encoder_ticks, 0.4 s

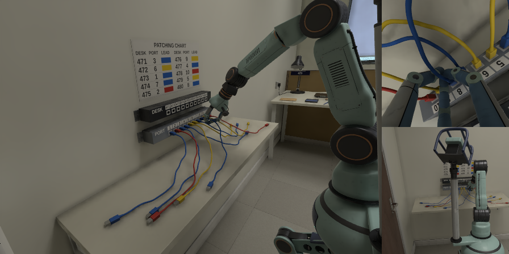R joints 12 4 111 37 25 -62, 535 -52 119, 56 11 -82, 76 33 56, 0, tips 0 -11 147, 4 1 142, -7 1 147. Torso joints 125. Base. Camera 43 728 413, 57 -75 -33, -80 -59 -6
2182,2093,3309,2467,2337,1341,0,0,-11,147,4,1,142,-7,1,147,125,0,0,2048

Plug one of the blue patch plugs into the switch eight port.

2181,2101,3295,2461,2339,1348,0,0,-8,146,-2,-1,139,-5,5,147,125,0,0,2048
